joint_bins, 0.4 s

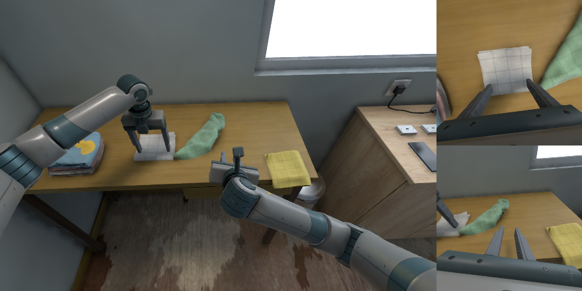R joints 27 20 -62 129 -19 -97 -108, 572 -62 923, 85 -1 -53, -12 -98 -18, 30. L joints 61 31 -64 85 64 -97 47, 666 213 874, 0 0 -100, 1 -100 0, 96. Torso joints 766. Base. Head -3 49. Camera 134 -3 1488, 66 -3 -75, -5 -100 0

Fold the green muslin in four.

126 122 157 122 149 131 152 60 126 128 128 127 127 130 127 192 128 128 128 128 128 128
